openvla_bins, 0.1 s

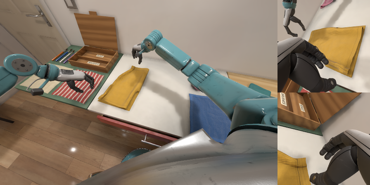R -11 -229 643, -8 47 88, -50 -78 37, 46, tips 15 16 124, 21 77 125, 4 78 126. L -273 -20 482, 5 55 83, -83 48 -27, 36, tips 15 -22 124, 21 -72 125, 4 -73 125. Base. Head -20 55. Camera 617, 0 -57 -82

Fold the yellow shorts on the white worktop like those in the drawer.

134 129 124 126 134 134 130 128 128 128 128 128 128 128 129 128 129 127 122 126 121 122 102 128 128 128 128 128 128 128 128 128 128 128 128 128 128
